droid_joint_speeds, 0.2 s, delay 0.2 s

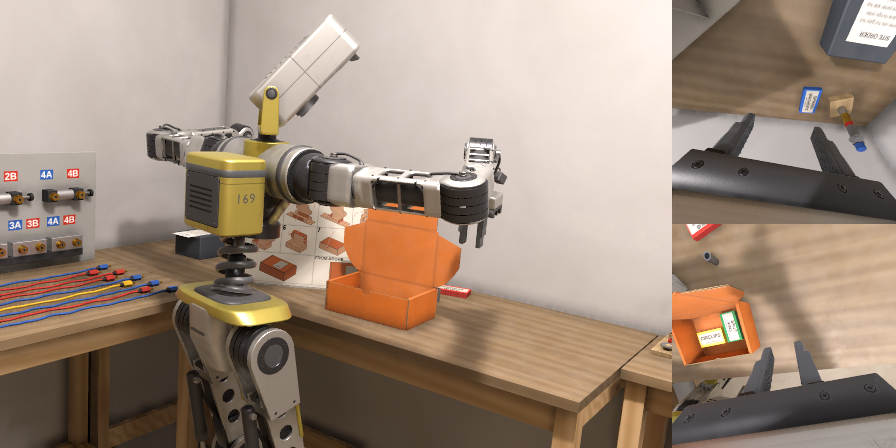R joints 90 80 -75 117 97 -91 23, 388 -329 240, 18 13 -98, 26 -96 -8, 30. L joints 71 93 -65 89 -95 73 4, 420 582 215, 39 12 -91, -13 99 8, 78. Torso joints 465. Base. Camera -927 -1347 538, 65 74 -17, 75 -65 7

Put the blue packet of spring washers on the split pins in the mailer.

[0.00, 0.00, 0.00, 0.00, 0.00, 0.00, 0.00, 0.73, -0.30, -0.48, -0.19, -1.04, 0.24, -0.64, -0.37, 0.29, 0.000, 0.000, 0.000, 0.00]
